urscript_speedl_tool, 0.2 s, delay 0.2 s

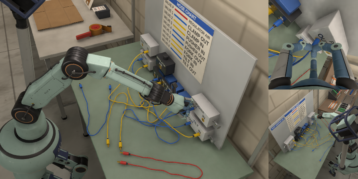R 262 950 835, 71 68 19, 56 -37 -74, 1, tips 0 -11 133, 6 2 129, -7 6 135. Base. Camera 1105, 0 70 72, 100 0 0

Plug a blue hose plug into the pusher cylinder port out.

speedl(in_tool([-0.003, 0.000, -0.023, 0.00, 0.00, 0.00]), a=5)
rq_move(220)
set_thumb([0.000, -0.009, 0.003])
set_index([0.006, 0.005, 0.002])
set_middle([-0.018, 0.011, 0.002])
set_base([0.000, 0.000, 0.00])
